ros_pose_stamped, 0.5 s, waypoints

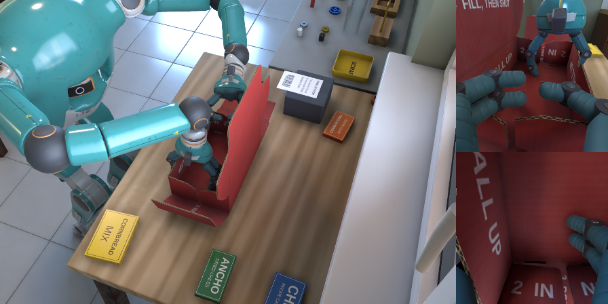R 553 -78 22, -7 -1 -100, 97 24 -7, 76, tips 0 -44 146, 12 47 146, -12 51 145. L 551 70 83, 41 -90 -13, -91 -41 -2, 12, tips 0 16 128, 12 -14 129, -12 -13 128. Base. Camera 1011 -631 1000, -34 53 -78, 84 54 0
right_pose: {position: {x: 0.5529, y: -0.0775, z: 0.0217}, orientation: {x: -0.616, y: -0.787, z: 0.024, w: 0.023}}
right_gripper: {position: 0.0755}
right_thumb: {thumb_x: 0.0000, thumb_y: -0.0438, thumb_z: 0.1456}
right_index: {index_x: 0.0115, index_y: 0.0467, index_z: 0.1458}
right_middle: {middle_x: -0.0115, middle_y: 0.0509, middle_z: 0.1454}
left_pose: {position: {x: 0.5507, y: 0.0697, z: 0.0828}, orientation: {x: 0.625, y: -0.415, z: 0.560, w: 0.352}}
left_gripper: {position: 0.0121}
left_thumb: {thumb_x: 0.0000, thumb_y: 0.0156, thumb_z: 0.1281}
left_index: {index_x: 0.0115, index_y: -0.0143, index_z: 0.1293}
left_middle: {middle_x: -0.0115, middle_y: -0.0130, middle_z: 0.1276}
base: {forward: 0.0000, left: 0.0000, turn_left: 0.000}

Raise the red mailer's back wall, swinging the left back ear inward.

right_pose: {position: {x: 0.5500, y: -0.0808, z: -0.0005}, orientation: {x: -0.613, y: -0.787, z: 0.054, w: 0.044}}
right_gripper: {position: 0.0605}
right_thumb: {thumb_x: 0.0000, thumb_y: -0.0427, thumb_z: 0.1462}
right_index: {index_x: 0.0115, index_y: 0.0412, index_z: 0.1468}
right_middle: {middle_x: -0.0115, middle_y: 0.0454, middle_z: 0.1472}
left_pose: {position: {x: 0.5586, y: 0.0671, z: 0.0770}, orientation: {x: 0.628, y: -0.405, z: 0.550, w: 0.374}}
left_gripper: {position: 0.0000}
left_thumb: {thumb_x: 0.0000, thumb_y: 0.0075, thumb_z: 0.1253}
left_index: {index_x: 0.0115, index_y: -0.0078, index_z: 0.1274}
left_middle: {middle_x: -0.0115, middle_y: -0.0100, middle_z: 0.1280}
base: {forward: -0.0001, left: -0.0001, turn_left: 0.000}
